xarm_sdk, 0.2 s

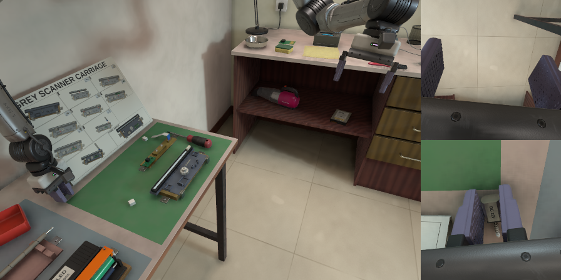R 125 -526 20, 14 11 -98, 63 -78 0, 20. L 524 195 323, 6 -33 -94, -91 -40 8, 94. Base. Camera 847 -447 621, -68 42 -60, 55 83 -4
right.set_servo_cartesian([124.5, -525.5, 20.3, 179.9, -10.0, 39.1])
right.set_gripper_position(183)
left.set_servo_cartesian([524.1, 194.9, 322.5, 175.0, -19.1, -64.6])
left.set_gripper_position(850)
base.move(0.0, 0.0, 0.0)

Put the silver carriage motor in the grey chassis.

right.set_servo_cartesian([124.3, -525.5, 20.3, 179.8, -10.0, 39.1])
right.set_gripper_position(0)
